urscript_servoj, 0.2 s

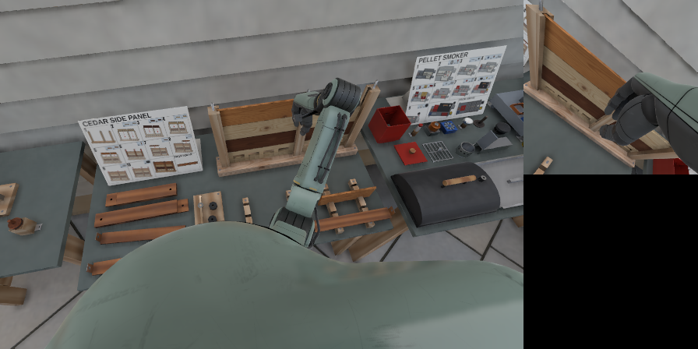R joints 47 28 98 23 -96 -30, 558 -375 1033, -1 2 -100, 99 -14 -1, 22, tips 19 35 149, 27 76 150, 5 77 150, -16 77 146. Torso joints 725. Base. Head -24 60. Camera 91 -27 1688, 46 -20 -87, -40 -92 0
servoj([0.8228, 0.4826, 1.7083, 0.4004, -1.6745, -0.5318])
rq_move(205)
set_thumb([0.019, 0.035, 0.149])
set_index([0.027, 0.076, 0.150])
set_middle([0.005, 0.077, 0.150])
set_ring([-0.016, 0.077, 0.146])
set_torso([0.725])
set_base([0.000, 0.000, 0.0000])
set_head([-0.4135, 1.0454])

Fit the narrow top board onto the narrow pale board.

servoj([0.9026, 0.4397, 1.6815, 0.4246, -1.6314, -0.6208])
set_middle([0.005, 0.076, 0.150])
set_base([0.000, 0.000, -0.0001])
